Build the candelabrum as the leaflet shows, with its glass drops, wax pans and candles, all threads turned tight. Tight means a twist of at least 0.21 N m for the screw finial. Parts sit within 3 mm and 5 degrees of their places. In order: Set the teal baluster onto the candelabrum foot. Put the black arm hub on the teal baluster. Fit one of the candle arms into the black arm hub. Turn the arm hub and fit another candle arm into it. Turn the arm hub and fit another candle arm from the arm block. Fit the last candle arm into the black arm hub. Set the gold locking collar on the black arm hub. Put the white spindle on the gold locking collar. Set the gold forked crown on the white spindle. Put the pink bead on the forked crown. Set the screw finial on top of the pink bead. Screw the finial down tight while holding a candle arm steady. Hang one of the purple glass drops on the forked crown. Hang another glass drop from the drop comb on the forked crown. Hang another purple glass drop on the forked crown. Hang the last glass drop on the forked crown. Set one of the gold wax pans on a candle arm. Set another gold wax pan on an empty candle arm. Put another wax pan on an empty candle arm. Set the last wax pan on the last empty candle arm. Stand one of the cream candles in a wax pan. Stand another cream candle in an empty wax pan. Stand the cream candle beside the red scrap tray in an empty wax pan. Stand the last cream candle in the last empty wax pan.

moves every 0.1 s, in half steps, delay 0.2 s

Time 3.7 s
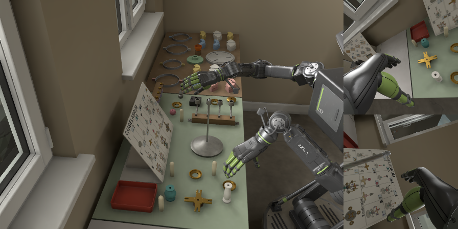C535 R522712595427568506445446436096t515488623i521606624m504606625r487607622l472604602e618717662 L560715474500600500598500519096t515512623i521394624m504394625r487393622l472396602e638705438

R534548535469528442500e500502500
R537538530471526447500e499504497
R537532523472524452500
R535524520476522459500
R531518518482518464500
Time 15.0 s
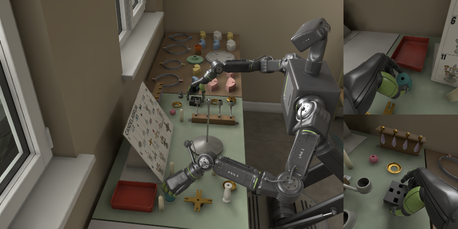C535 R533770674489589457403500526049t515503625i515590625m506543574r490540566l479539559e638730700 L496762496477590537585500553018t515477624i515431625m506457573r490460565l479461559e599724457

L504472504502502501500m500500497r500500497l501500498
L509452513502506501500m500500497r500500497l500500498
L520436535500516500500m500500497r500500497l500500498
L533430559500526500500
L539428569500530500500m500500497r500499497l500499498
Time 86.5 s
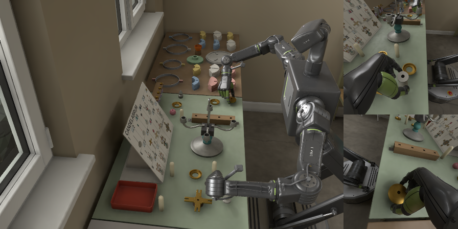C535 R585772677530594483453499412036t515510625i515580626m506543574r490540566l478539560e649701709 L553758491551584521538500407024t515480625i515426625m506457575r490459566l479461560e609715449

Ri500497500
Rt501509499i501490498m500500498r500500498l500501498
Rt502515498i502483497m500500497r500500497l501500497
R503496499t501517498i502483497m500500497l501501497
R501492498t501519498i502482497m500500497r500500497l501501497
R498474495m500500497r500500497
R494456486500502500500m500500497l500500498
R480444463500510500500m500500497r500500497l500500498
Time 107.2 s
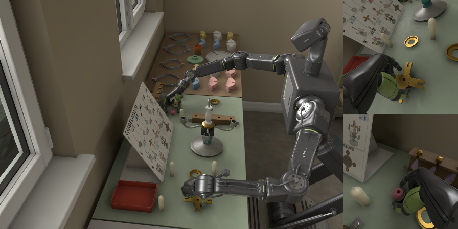C535 R500772647502586449400500496030t515515624i515579625m507543574r490540566l479539559e596713684 L524769488515599509551500414035t515488624i515419626m506456574r490460566l479461559e601720454

L502496501500500500500
hold
L502498501t500495500i500505500
hold
L502500501t500495500i500505500
Lt500496500i500506500
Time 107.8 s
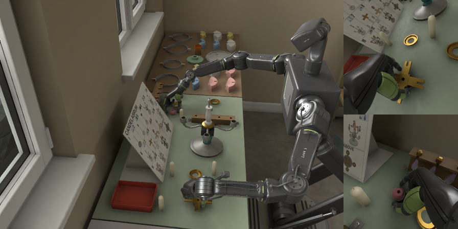C535 R500772647502586449400500496030t515515624i515579625m507543574r490540566l479539559e596713684 L524771488515598509551500414032t515485624i515421626m506456574r490460566l479461559e601720454

Lt500501500i500506500
Li500503500
Lt500492499i501508498r500500499
Lt501482497i502515496m500500497r500500497l501499498
Lt501476495i502520495
Li502519495m500500497r500500497l501499497
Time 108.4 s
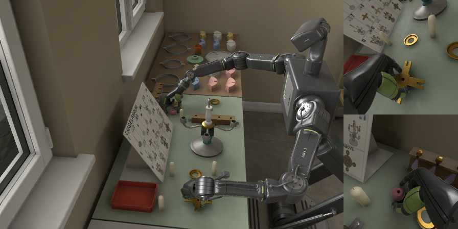C535 R500772647502586449400500497030t515515624i515579625m507543574r490540566l479539559e596713684 L524772488515598509551500414026t515483624i516428625m506456574r490460566l479461559e601720454

Lt501481496i501517496m500500497r500500497
Lt501488498i501511498m500500497l500500498
L504490502t501490499i501509499m500500497r500500497l500500498
L504472504500498500500m500500497l500500498
L504452513500496500500t501490499i501510498m500500497r500499497l500499498
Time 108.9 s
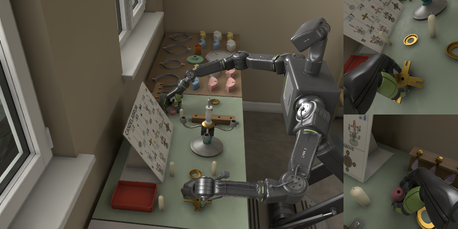C535 R500772647502586449400500496030t515515624i515579625m507543574r490540566l479539559e596713684 L524772488515598509551500414024t515481624i515428625m506456568r490460561l479460555e601720454

L507434535500488500500m500500497l500499498
L512424560500482500500t501489498i502512497m500500497r500499498l500499498
L514418570500478500500t501486497i502513497m500499498r500499498
L515418573500476500500t501484497i502515497l500499499
L515420573500476500500t501482496i501517496m500499499r499499499
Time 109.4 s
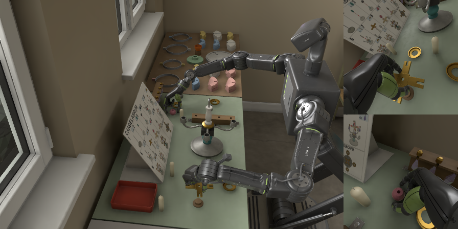C535 R500772647502586449400500496030t515515624i515579625m507543574r490540566l479539559e596713684 L526757497514598511560500420025t515482624i515428625m506456564r490459558l478459552e603716452

L515422573500478500500t501480495i502519495r499499499
L515422573503478499500t502478495i503521494
L516424575503476499500
L517426578500476500500
L517430578500476500500e446492531
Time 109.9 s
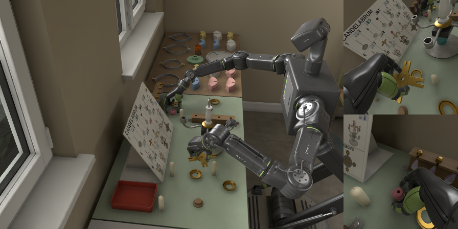C535 R500772647502586449400500496030t515515624i515579625m507543574r490540566l479539559e596713684 L529736517511598514575500434024t515481624i515428625m506455563r490457556l478458551e601711452

L516432580501476498500
L517434582501476498500
L517438587502476501500
L518440588502476501500
L518442588500478500500
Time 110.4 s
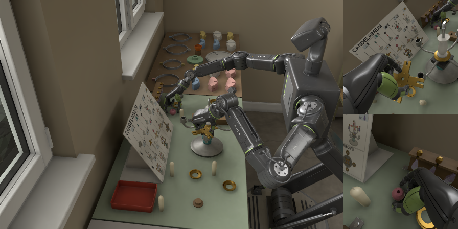C535 R499772647502586449400500497030t515515624i515579625m507543574r490540566l479539559e596713684 L533718539508598515588500453024t515481624i515428625m506455562r490457556l478458551e586710461

L519442586500478500500
L518448581500478500500e442454576
L515456568501482498500e459438562
L511472546501490498500e478452534
L509488522502496501500e494474512
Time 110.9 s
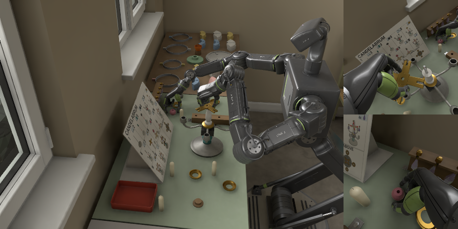C535 R499772647502586449400500496030t515515624i515579625m507543574r490540566l479539559e596713684 L538703562504599516596500472024t515481624i515428625m506455562r490457556l478458551e567701481

L505498507e499492502
hold
L501498498
hold
hold
hold
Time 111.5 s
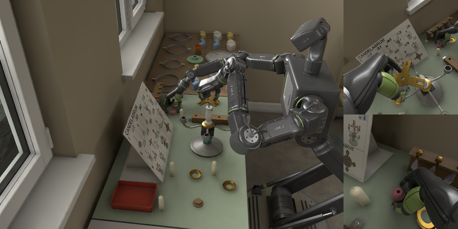C535 R500772647502586449400500496030t515515624i515579625m507543574r490540566l479539559e596713684 L539701567504598517597501475024t515481624i515428625m506455562r490457556l478458551e565694486

L502498496
L503498495
hold
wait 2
L507498513500496500500
L511500528500492500500e489482526
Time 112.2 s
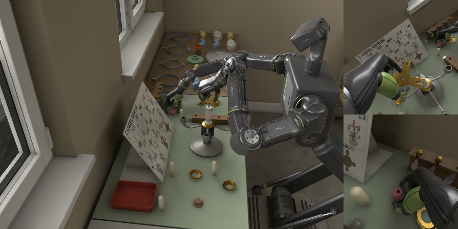C535 R500772647502586449400500496030t515515624i515579625m507543574r490540566l479539559e596713684 L539701566504598517597501475024t515481624i515428625m506455562r490457556l478458551e565694485

L511500539500488500500e488468528
L511500544500488500500e486472538
L510502534500492500500e489480530
L507508517500496500500e495492513
L504506504e502490496
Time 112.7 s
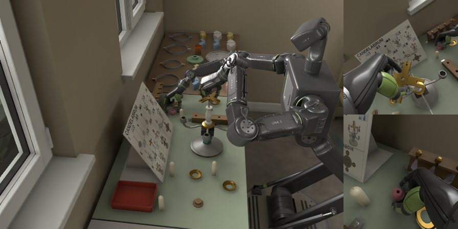C535 R500772647502586449400500497030t515515624i515579625m507543574r490540566l479539559e596713684 L541702575503598517599500483024t515481624i515428625m506455562r490457556l478458551e562689492

L504506497e505490491
L502504496
R503498499 L503504499
L503506499
L503506499
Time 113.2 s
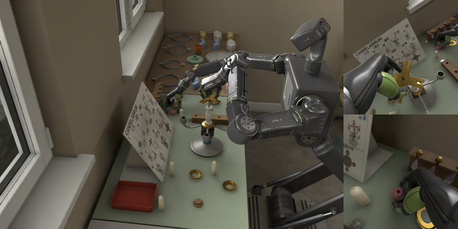C535 R500772647502586449400500496030t515515624i515579625m507543574r490540566l479539559e596713684 L541704576502598517599500484024t515481624i515428625m506455562r490457556l478458551e562686492

hold
hold
hold
L504518497
L504538497
L501542498
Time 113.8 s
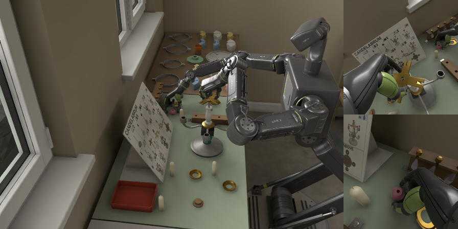C535 R500772647502586449400500496030t515515624i515579625m507543574r490540566l479539559e596713684 L541706577502598517599500484024t515481624i515428625m506455562r490457556l478458551e562687492

L501536498
L503522499
L503510499
L503502499
hold
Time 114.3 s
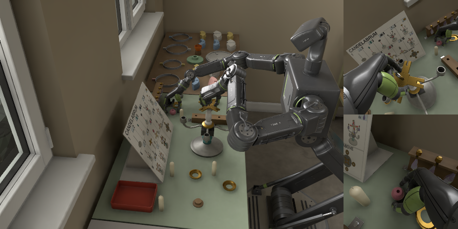C535 R500772647502586449400500497030t515515624i515579625m507543574r490540566l479539559e596713684 L541715576503598517599500484024t515481624i515428625m506455562r490457556l478458551e563693490

hold
Rt500505500i500495500 Lt501484497i502516497
R502498496 Lt500495499i500505499
L503496499t500501500i500499500
Rt500504500i500496500 L502492496t500503500i500497500
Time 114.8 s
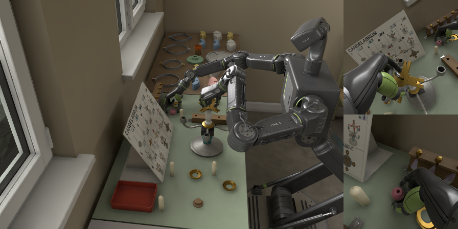C535 R500772647502586449400500496030t515515624i515578625m507543574r490540566l479539559e596713684 L541716576503598517599500484024t515481624i515428625m506455562r490457556l478458551e563693490

Ri500496500 L499478488t500504500i500496500
Rt500503500i500496500 L497466474
Rt500500501i500496500 L492468440i500498500m500501502r500501501l500501501
Rt500504499i500495499r500500499 L488482409504502497500i500499500m500501506r500501504l500500503
Rt501511498i501489498m500500497r500500497l500501498 L487516402517516493500i500499500l500501504e575534388
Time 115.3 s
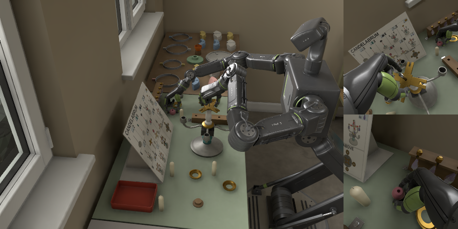C535 R500772647502586449400500496021t515521624i515571625m507543574r490540566l479539559e596713684 L541712574502598518599501484031t515485624i515423625m506455562r490457556l478458551e563692488

R502490496t501518496i502485496l501500497 L488546413530530490500i500499500m500500506r500501507l501503504
R503472499m500500497r500500497l501500497 L490562428538536488500m500500506l501502504
R503452499t501518496i502484496m500500497r500500497l501500497 L490568441540536487500r500501505
R509434491m500500497r500500497 L491562460533526492500m500500503r500500502
R515422479500502500500m500500497r500500497l500500498e513450522 L496552478520516497500l500500502
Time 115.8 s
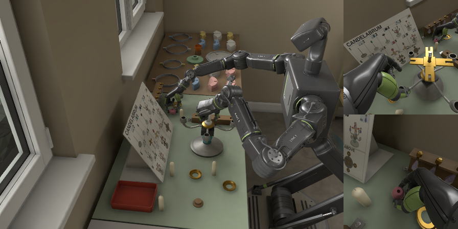C535 R500770647502586449400500497018t515523624i515569625m507543571r490540563l479539557e597712684 L538719552515593534594498466032t515486624i515422625m506456571r490459563l478461557e584701462

R526414466500504500500m500500497r500500497l500500498e514438525 L500530491509508500500r500500501
R535412453500504500500
R541414445500504500500t502517496i502483496m500500497r500501497l500501498
R543418441498506499500 Ll501500500
R545422438498506499500
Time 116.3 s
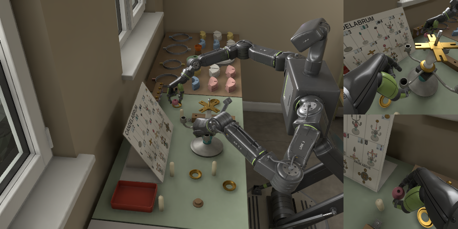C535 R505750640500586450400500499018t515523624i515569625m507543566r491540559l479539553e601698691 L536730547524585547588501453032t515486624i515422625m506456574r490460566l478461559e594707455

R547426434500506500500m500501499r499501499l500501499e508448502
R549432430501506498500e505450498
R552434428499504497500e501456494
R553436426498504499500m500501499r500502499l500501500e496460489
R553438426498506499500e494462486
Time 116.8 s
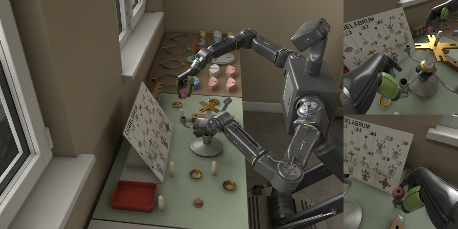C535 R517730622498587450400500504018t515523624i515569625m507544564r490541557l478541551e604684693 L536729547524585547588501453032t515486624i515422625m506456574r490460566l479461559e594707455

R551438425498506499500e488458478
R551438425500504500500
R553436426500504500500
R553438426500506500500
R551442430
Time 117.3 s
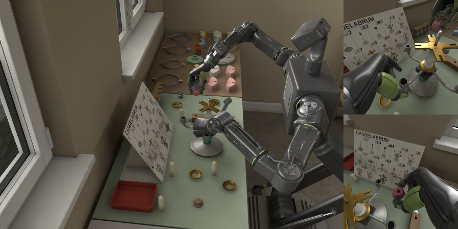C535 R529715604496587450400500509019t515523624i515569625m507545563r490543556l478542551e602673688 L537730547524585547588501453032t515486624i515422625m506456574r490460566l479461559e594707455

R546448436498504499500e488450458
R532464454
R518482473500502500500
R505492489
R503496499
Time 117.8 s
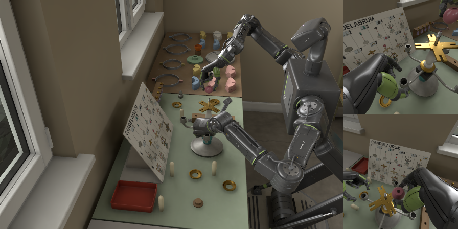C535 R543700585493587450401500514019t515523624i515569625m507545563r490543556l478542551e598661678 L537730546524585547588501453032t515486624i515422625m506456574r490460566l479461559e594707455

hold
hold
R502498501
hold
L503498504
hold
